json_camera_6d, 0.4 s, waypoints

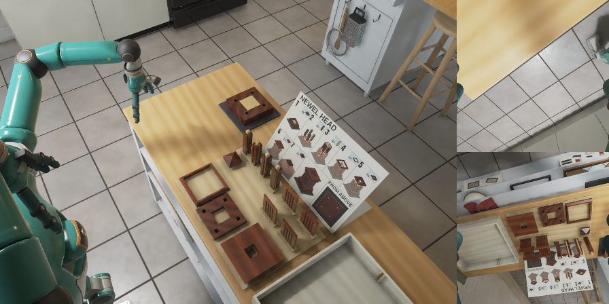R -349 83 723, 25 50 83, -36 -75 56, 126, tips 0 -75 146, 12 74 147, -12 74 147. L -310 -175 1334, 0 60 80, -15 79 -60, 126, tips 0 75 146, 12 -74 147, -12 -74 147. Base. Camera 1194, 0 -60 -80
{"right": {"position": [-0.349, 0.083, 0.723], "rotation": [-0.901, 0.433, 0.010, -0.355, -0.751, 0.557], "gripper": 0.126, "thumb": [0.000, -0.075, 0.146], "index": [0.012, 0.074, 0.147], "middle": [-0.012, 0.074, 0.147]}, "left": {"position": [-0.310, -0.175, 1.334], "rotation": [0.988, 0.120, -0.095, -0.153, 0.788, -0.596], "gripper": 0.126, "thumb": [0.000, 0.075, 0.146], "index": [0.012, -0.074, 0.147], "middle": [-0.012, -0.074, 0.147]}, "base": [0.000, 0.000, 0.000]}

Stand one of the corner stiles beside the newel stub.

{"right": {"position": [-0.349, 0.083, 0.723], "rotation": [-0.901, 0.434, 0.010, -0.355, -0.751, 0.557], "gripper": 0.126, "thumb": [0.000, -0.075, 0.146], "index": [0.012, 0.074, 0.147], "middle": [-0.012, 0.074, 0.147]}, "left": {"position": [-0.310, -0.175, 1.334], "rotation": [0.988, 0.119, -0.096, -0.152, 0.788, -0.596], "gripper": 0.099, "thumb": [0.000, 0.059, 0.146], "index": [0.012, -0.054, 0.147], "middle": [-0.012, -0.054, 0.147]}, "base": [0.000, 0.000, 0.000]}
